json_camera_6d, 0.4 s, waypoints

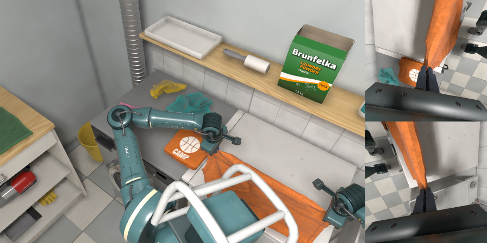R 483 304 931, 16 49 86, 58 -75 32, 3. L 127 107 1105, 15 48 87, -58 75 -31, 4. Base. Camera 1998, 1 -66 -75
{"right": {"position": [0.483, 0.304, 0.931], "rotation": [-0.799, -0.451, 0.398, 0.581, -0.749, 0.318], "gripper": 0.003}, "left": {"position": [0.127, 0.107, 1.105], "rotation": [0.803, 0.451, -0.390, -0.577, 0.754, -0.315], "gripper": 0.004}, "base": [0.000, 0.000, 0.000]}

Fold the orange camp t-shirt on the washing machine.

{"right": {"position": [0.507, 0.306, 0.984], "rotation": [-0.799, -0.453, 0.396, 0.580, -0.754, 0.308], "gripper": 0.004}, "left": {"position": [0.152, 0.108, 1.158], "rotation": [0.802, 0.451, -0.391, -0.575, 0.759, -0.305], "gripper": 0.004}, "base": [0.000, 0.000, 0.000]}
